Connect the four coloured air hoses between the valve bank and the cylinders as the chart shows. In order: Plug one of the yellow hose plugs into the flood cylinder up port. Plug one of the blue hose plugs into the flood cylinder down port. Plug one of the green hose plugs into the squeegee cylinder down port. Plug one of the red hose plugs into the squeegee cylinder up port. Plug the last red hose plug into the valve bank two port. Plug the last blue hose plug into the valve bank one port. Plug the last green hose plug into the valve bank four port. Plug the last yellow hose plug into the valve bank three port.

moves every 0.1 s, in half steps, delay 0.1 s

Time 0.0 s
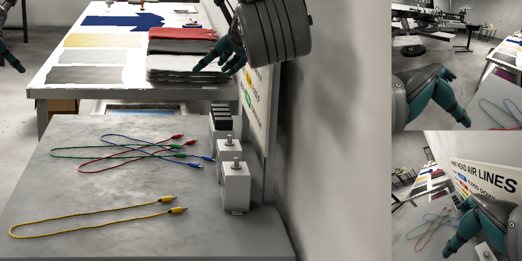C518 R509584619436570532553509585096t515488623i521606624m504606625r487607622e529541491 L385591632534580549586495449096t515512623i521394624m504394625r487393622e355548511

hold
Lm500502500
Li498500500m500519499r500511501
Li496500500m500544485r500542494
Li495500500m502554462r502563467
Lm502539457r503549448
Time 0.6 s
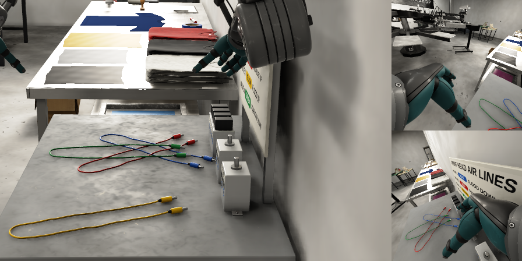C518 R509584618436570532553509585096t515488623i521606624m504606625r487607622e529541491 L385591632534580549586495449079t515512623i517394624m504441607r488440612e355548511

Li498500500m502516471r502521458
Lr501502478
Lm500501494
Lt500499500i500501500m500500495
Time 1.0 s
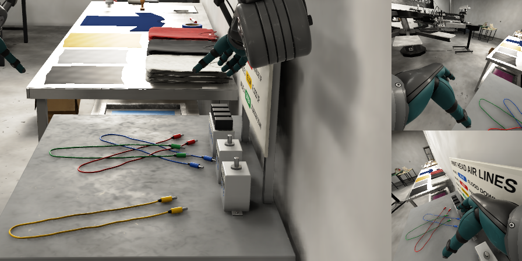C518 R509584619436570532553509585096t515488623i521606624m504606625r487607622e529541491 L385591632534580549586495449072t515512623i515395624m506457578r490460567e355548511

R498502496498498499500 L506506492500498500500t500488501i500511501r500500499
R495506488497496497500 L517518483500496500500t500485501i500513501
R492512475495494496500 L533534463499492502500t500487498i500515494
R487518466491492495500 L547546446500488503500t500489492i500514486
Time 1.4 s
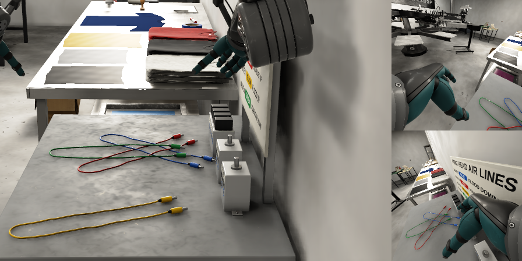C518 R508584617437571530551509585096t515488623i521606624m504606625r487607622e529540491 L387594630533580549587495450052t515499624i515407625m506457574r490460566e357548510

R483520458489490494500 L557550431500486503500t501488484i501512484e556502451
R482520456488490493500 L561546423500486503500t501490486i501510490
R480522455488490493500 L559540416499486502500t500489490i501510496
R482520456489488494500 L561536413499488502500t501489496i501510499e531488456
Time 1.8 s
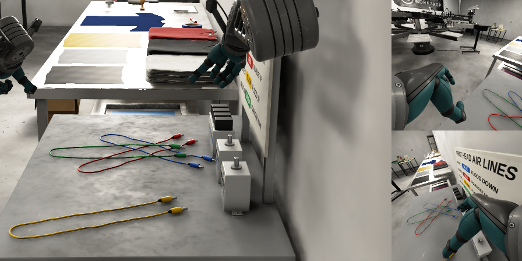C518 R504589607439577519545514588096t515488623i521606624m504606625r487607622e530536486 L401604612526581552592496460026t516483608i516427608m506457574r490460566e371548497

R483520455489488494500 L559530409500488503500t501488499i501505500e514486465
R483518455489490494500 L555524408500486503500i501505500e514486465
R483518452488490493500 L555518402499486502500t500500499i501505498m500500499r500500499e509488471
R481518453488488493500 L552514403499486502500t500503500i500502500m500500501e511486470
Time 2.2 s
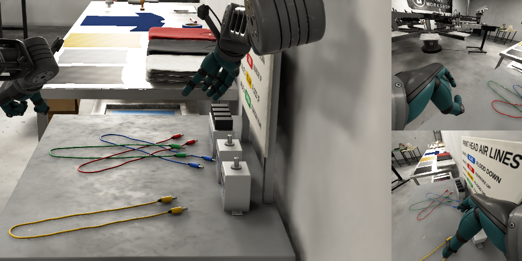C518 R501594596442581508539519590096t515488623i521606624m504606625r487607622e531533482 L413610593519582554595498469011t517472606i518435607m506457574r490460566e374545490

R483516455491488492500 L545508405500486503500t500501500m500500501e522480464
R485514452491488492500 L545504405499486502500t500498500e532478459
R487512459491490495500 L536500418499488502500t500493498i501508497m500500498r500499499
R489508470493494496500 L526498441499492502500t500499500i500501500m500499500r500500501
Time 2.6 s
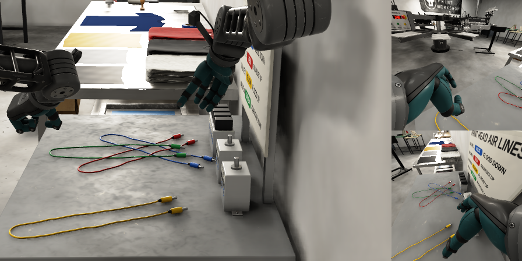C518 R498597587445584499533523591096t515488623i521606624m504606625r487607622e531529479 L420611575513582556597499477011t517472606i518435608m506457574r490460565e378542484

R494504485495496496500 L515498466500496500500t500500501r500500501
R498502493 L504498485500498500500i499496501
R500500500
hold
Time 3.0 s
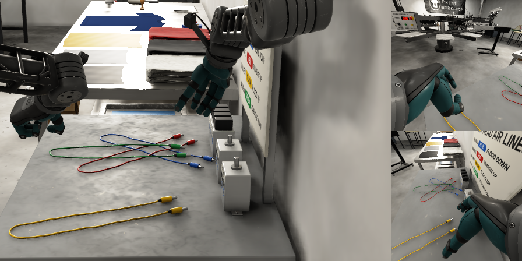C518 R497597584447585495531525592096t515488623i521606624m504606625r487607622e531528477 L423610569511582556598500480011t517471607i517435608m506456574r490460566e380540480

hold
B501500497
B502500490
B505500480
B507500470
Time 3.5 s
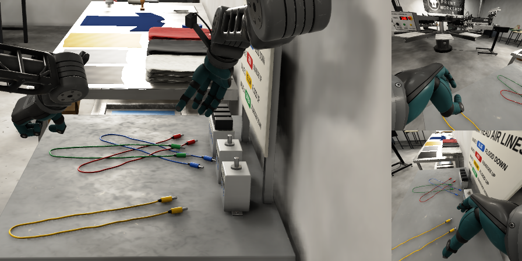C518 R498597584447585496534525591096t515488623i521606624m504606625r487607622e530528476 L424610570513582556597500478011t517471607i517435608m506456574r490460566e379540483

B510500460
B512501451
B514501443
B516502436
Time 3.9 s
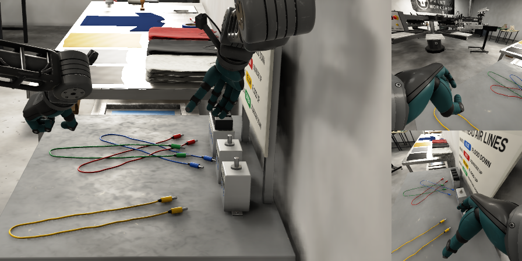C518 R506597581447585504546525585096t515488623i521606624m504606625r487607622e523528470 L431610578520582554594500465011t517471607i517435608m506456574r490460566e374540497

B518503430
B519504425
B520506421
B521507418
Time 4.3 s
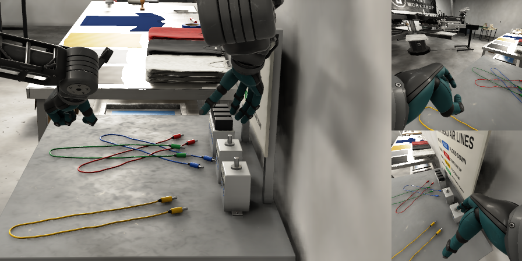C518 R516597575449585515563525573096t515488623i521606624m504606625r487607622e508528463 L442610588532582548584500445011t517471607i517435608m506456574r490460566e369540522

B521508417
R502500501500500500500 B520510417
B519511418
B518511421
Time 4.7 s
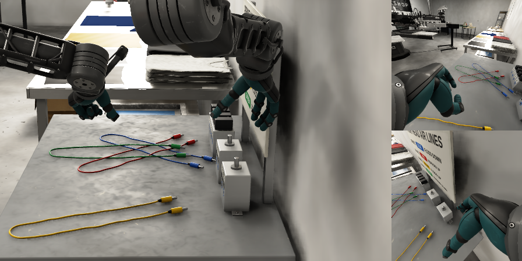C518 R523598567454584527579525556096t515488623i521606624m504606625r487607622e489528460 L454610597542582539568500427011t517471607i517435608m506456574r490460566e368540550

B516511425
B514512430
B512511435
B511510442
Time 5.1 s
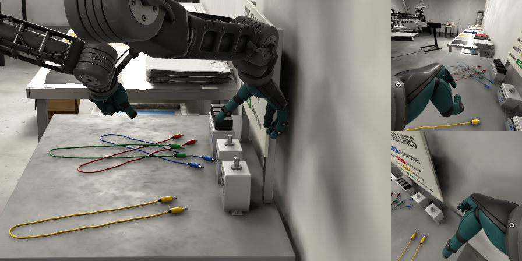C518 R526597559460584535588525540096t515488623i521606624m504606625r487607622e474528460 L464610602549582530553500415011t517471607i517435608m506456574r490460566e370540569

B508509451
B506508460
B505506469
L503500500 B503504479
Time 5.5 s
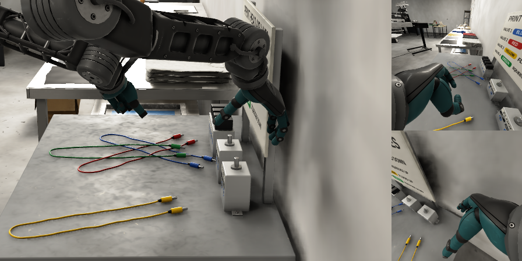C518 R526598552465585541593525527096t515488623i521606624m504606625r487607622e458528463 L471610604553582523540500408011t517471607i517435608m506456574r490460566e374540588

B501502489
hold
R501500498
hold
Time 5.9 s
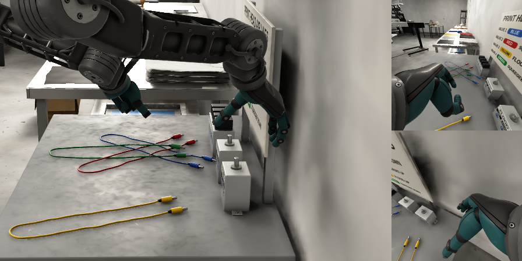C518 R526598551466585541594525525096t515488623i521606624m504606625r487607622e456528463 L472610604553582522538500408011t517471607i517435608m506456574r490460566e374540590

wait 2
R500504500 L500504500
R500512500e500512500 L500512500e500512500
R500524500e500526500 L500524500e500526500
R500536500e500538500 L500538500e500538500
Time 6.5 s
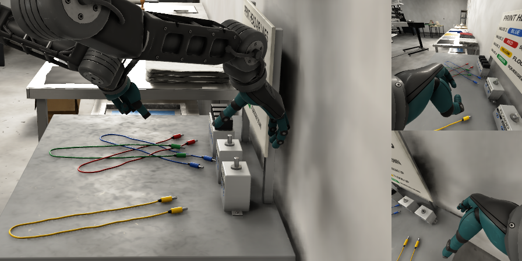C518 R526600551466585541594525525096t515488623i521606624m504606625r487607622e456531463 L472612604553582522538500408011t517471607i517435608m506456574r490460566e375542590

R500546500e502542501 L500548500e503542500
R500552500e502544501 L500550500e503544500
R500550500e502544501 L500548500e502544501
R500544500e500544500 L500544500e500544500
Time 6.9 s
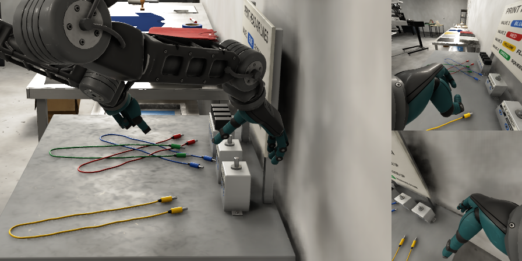C518 R526609551466585541594525525096t515488623i521606624m504606625r487607622e456540463 L472622604553582522538500408011t517471607i517435608m506456574r490460566e375551590

R500542500e500544500 L500542500e500544500
R500542500e500544500 L500542500e498542499
R498544499e500542500 L500544500e500542500
R500544500e500542500 L500544500e500542500
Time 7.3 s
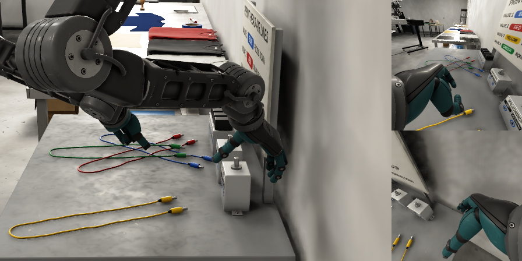C518 R526619551466585541594525525096t515488623i521606624m504606625r487607622e456549463 L472631604553582522538500408011t517471607i517435608m506456574r490460566e375561590

R500542500e500542500 L500542500e500542500
R500540500e500542500 L500540500e500542500
R500540500e498542499 L500540500e500542500
R500540500e500542500 L500540500e499542502
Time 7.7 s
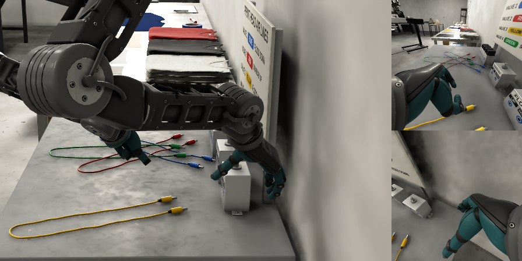C518 R526628551466585541594525525096t515488623i521606624m504606625r487607622e456558463 L472640604553582522538500408011t517471607i517435608m506456574r490460566e375570590

R500540500e500542500 L500540500e500542500
R500542500e500542500 L500542500e500542500
R500540500e500542500 L500540500e498542499
R500530500e498540499 L500530500e496540499
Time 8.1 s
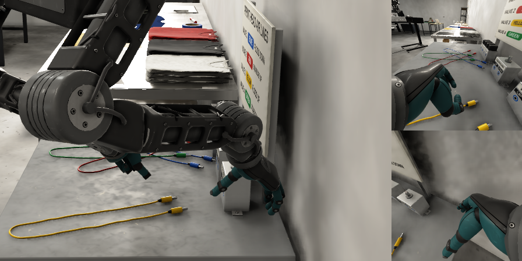C518 R526636551466585541594525525096t515488623i521606624m504606625r487607622e456567463 L472649604553582522538500408011t517471607i517435608m506456574r490460566e375578590

R500516500e498524499 L500516500e496524499
hold
L500500500
hold
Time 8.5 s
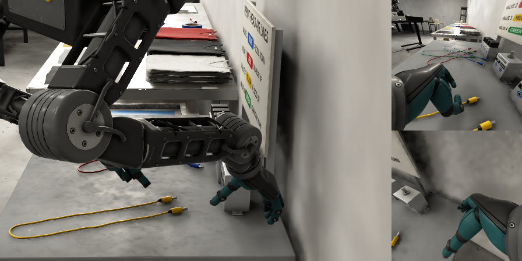C518 R526639551466585541594525525096t515488623i521606624m504606625r487607622e456570463 L472652604553582522538500408011t517471607i517435608m506456574r490460566e374581590

hold
L515516504
L532532508500498500500
L544542513
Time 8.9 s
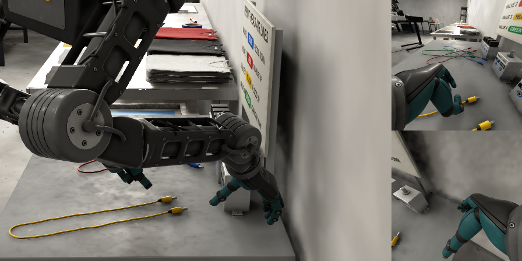C518 R526639551466585541594525525096t515488623i521606624m504606625r487607622e456570463 L475655605553582522539500408011t517471607i517435608m506456574r490460566e378583590

L544542513500498500500
L537542512
L532538508
L521530507
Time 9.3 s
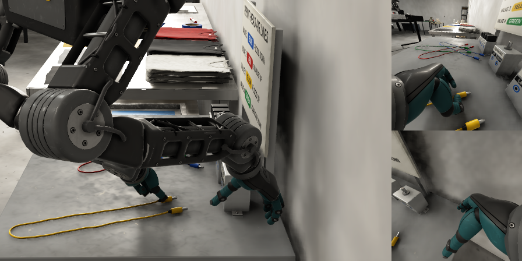C518 R526639551466585541594525525096t515488623i521606624m504606625r487607622e456570463 L483664607553582523540500408011t517471607i517435608m506456574r490460566e388588589

L509522505
L502512501
hold
hold
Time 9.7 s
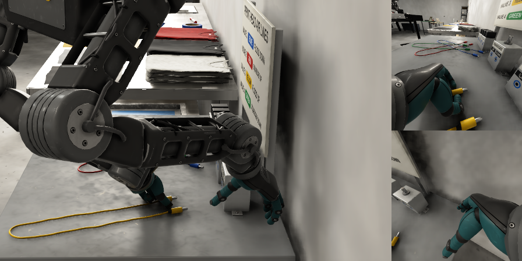C518 R526639551466585541594525525096t515488623i521606624m504606625r487607622e456570463 L484667608553582523540500408011t517471607i517435608m506456574r490460566e390589590

hold
hold
L500500500500498500500t500495499i500505500
hold
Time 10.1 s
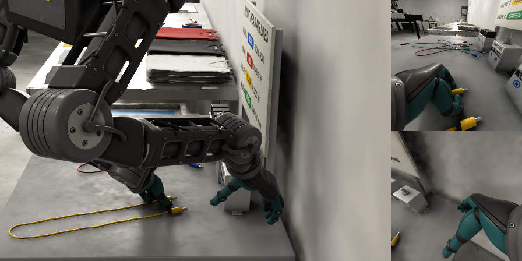C518 R526639551466585541594525525096t515488623i521606624m504606625r487607622e456570463 L484667608553582523540500408009t517470607i518436608m506456574r490460566e390589590

Lt500496500i500505500
L500502500i500505500
Lt500499500i500505500
Lt500501500i500503500
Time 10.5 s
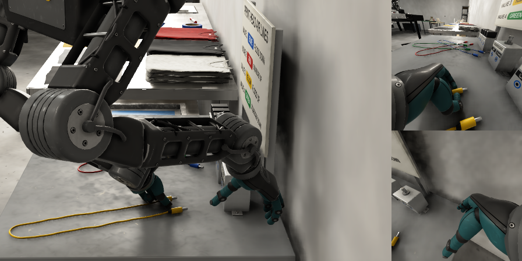C518 R526639551466585541594525525096t515488623i521606624m504606625r487607622e456570463 L484667608552582523540500408003t517466607i518442608m506456574r490460566e390589589

Lt501495497i501507497m500500499r500500499
Lt502487493i503513492m500500497r500500497
Lt502485492i503515491m500500497
Lt501488494i502512493m500500497r500500497
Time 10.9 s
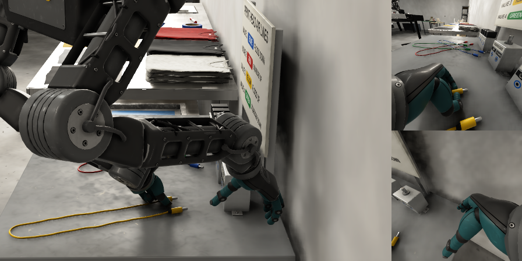C518 R526639551466585541594525525096t515488623i521606624m504606625r487607622e456570463 L484667608552582523540500408001t518466606i518443608m506456572r490460564e390589589

Lm500500497r500500497
Lm500500497r500500497
Lt502486492m500500497r500500497
Lt503484491i494511493m500500497r500499497
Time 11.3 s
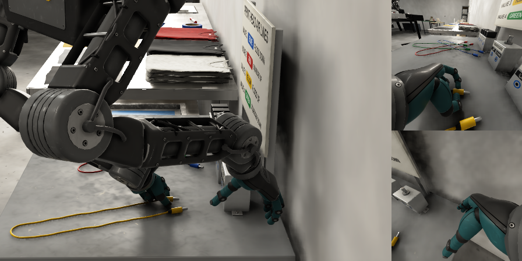C518 R526639551466585541594525525096t515488623i521606624m504606625r487607622e456570463 L484667608552582523540500408000t516466607i527445608m506456568r490460560e390589589

L500500500t503483490i494513492m500500497
L500498500t504481489i497516489m500500497r500499498
L500486500500502500500t504484491m500500497r500499498
L504468501500504500500t503488494i501513492m500499498r500499498
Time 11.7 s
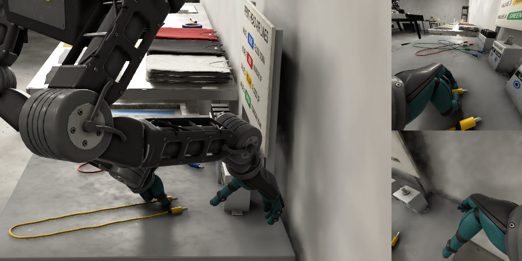C518 R526639551466585541594525525096t515488623i521606624m504606625r487607622e456570463 L485665608553582523540500408000t516465606i519443609m506456564r490458557e390589589

L516460506500512500500t503492496i501510494m500499498r500499498
L532464511500524500500r500499499
L550476518501534498500
L562488520501536498500
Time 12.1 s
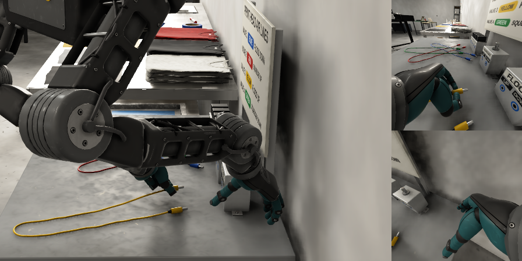C518 R526639551466585541594525525096t515488623i521606624m504606625r487607622e456570463 L491658610555582514525500403001t517465606i518443609m506455562r490457555e387589594

L568498518500534500500e523520548
L568500512500526500500e538524555
L558502509500516500500t501491496m500500501e540520549
L543502504500508500500e535514526
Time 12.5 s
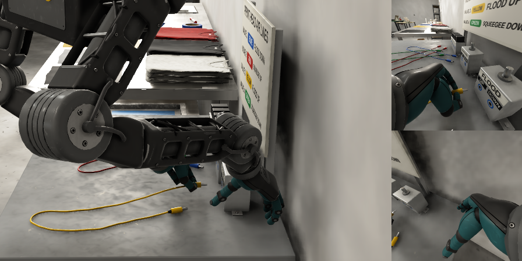C518 R526639551466585541594525525096t515488623i521606624m504606625r487607622e456570463 L505658612557582504507500400001t517465606i518443609m506455562r490457555e394593604

L526502500
L511502499
hold
hold
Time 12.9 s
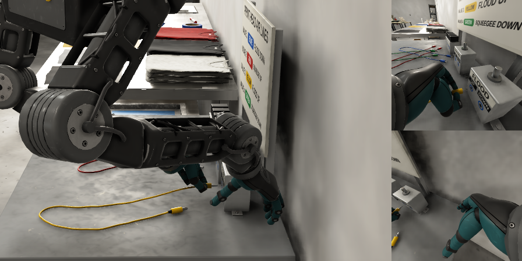C518 R526639551466585541594525525096t515488623i521606624m504606625r487607622e456570463 L508659612557582503505500400001t517465606i518443609m506455563r490457555e397594604

L502498501
hold
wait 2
L506498499500498503500
L510496500499494507500
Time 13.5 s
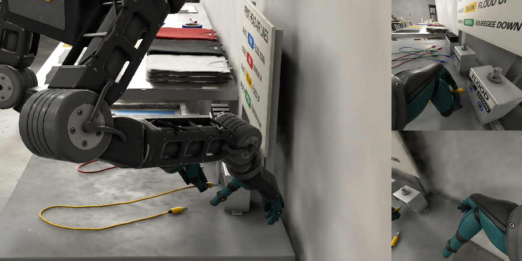C518 R526639551466585541594525525096t515488623i521606624m504606625r487607622e456570463 L508659612556582504506500400001t517465606i518443609m506455563r490457555e398595604

L514496501499494507500
L513498500499496504500
L510500500
L508500499
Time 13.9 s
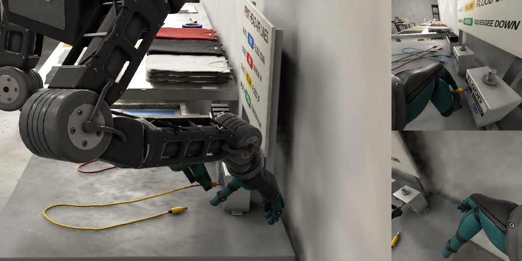C518 R526639551466585541594525525096t515488623i521606624m504606625r487607622e456570463 L511658613553584505509500400001t517465606i518443609m506455563r490457555e401595602

hold
L504498501
Lt500491496
Lt501489494i502511493
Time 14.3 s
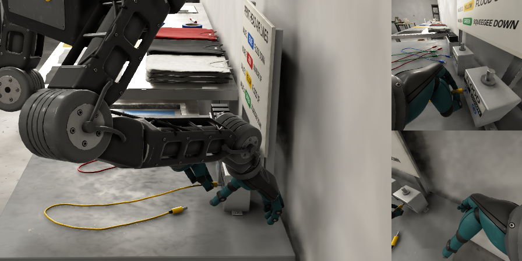C518 R526639551466585541594525525096t515488623i521606624m504606625r487607622e456570463 L511658613553584505509500400001t516465606i518443609m506455563r490457555e402595602

Lt502488493i503513492
Lt501490494i502511493
Lt502488493i503513492
L503500500t503483490i504517489
L507500498t503480488i504519487
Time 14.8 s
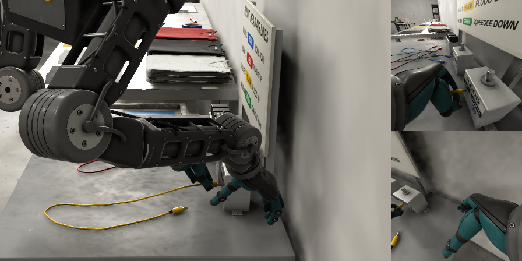C518 R526639551466585541594525525096t515488623i521606624m504606625r487607622e456570463 L512658613554584505509500400001t516465606i518443609m506455563r490457555e402595602

L511498499500498500500t503479487i505521485
L514496499t503479486
L516496500i505521484
L518498500t504479487
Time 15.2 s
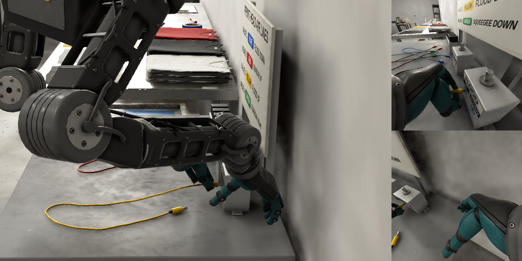C518 R525639551466585541593525525096t515488623i521606624m504606625r487607622e456570463 L513658613553584505510500401001t515465606i518443609m506455563r490457555e404595601

L518498500
L524496499
L531494500
L536492501
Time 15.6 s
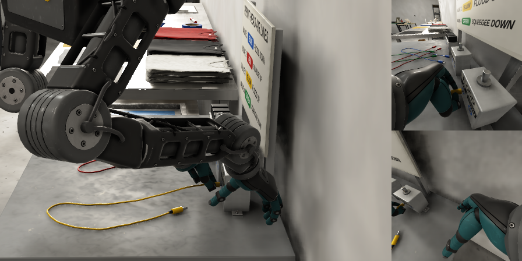C518 R525640551466584541593525525096t515488623i521606624m504606625r487607622e456570463 L514658613553585506510500401000t513464606i518443609m506455563r490457555e406596601

L536490501500498497500
L533492501
hold
hold
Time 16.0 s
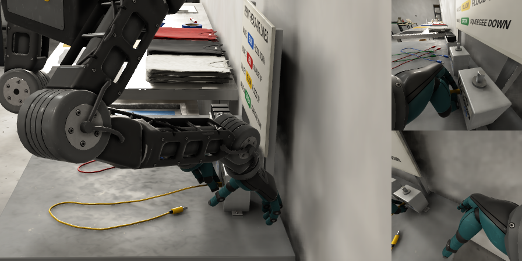C518 R525640551466584541593525525096t515488623i521606624m504606625r487607622e456570463 L516658613553585506512500401000t511464605i518443609m506455563r490457555e408596600

hold
L510496500
L498500499
L493502499
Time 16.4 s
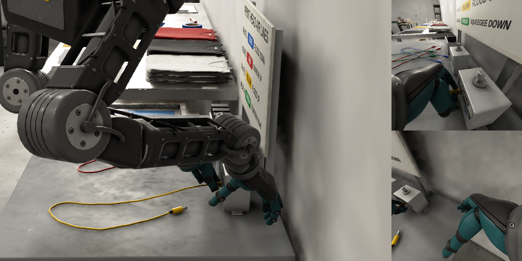C518 R526639551466585541594525525096t515488623i521606624m504606625r487607622e456570463 L516658613554584506511500401000t512464605i518443609m506455563r490457555e406596600

L487502500
L488502498
hold
hold
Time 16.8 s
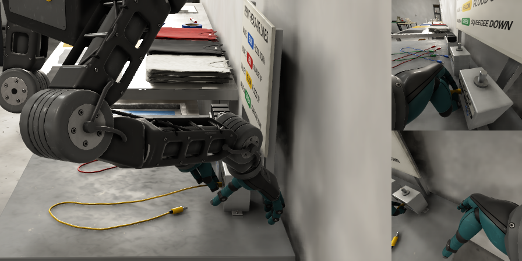C518 R526639551466585541594525525096t515488623i521606624m504606625r487607622e456570463 L515658613554584506511500401000t513464606i518443609m506455563r490457555e405596600

L496500499t503489494i502512493
L500500500t499500500i500501500
L500498500t500502500i500498500
L499494502t500504500i499496499e498500512
L491474505500504500500t501508501i499491498m500501503r500501502e486502535
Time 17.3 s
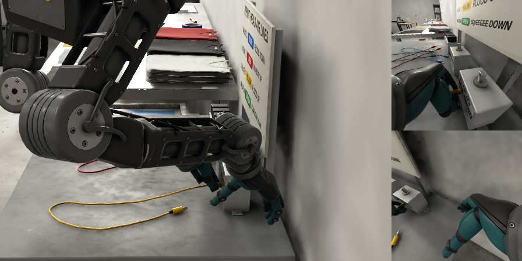C518 R526639551466585541594525525096t515488623i521606624m504606625r487607622e456570463 L515658612554584506511500401003t513466606i518441610m506455563r490457555e406596601

L483454517500508500500t503505501i499493499m500501507r500502506e471500548
L473462545500518500500t504502500i500497499m500502507r500503507e449496565
L470482571500528497500m500500506r500502506e433488572
L465496596500536497500i500501500m500500504r500500504
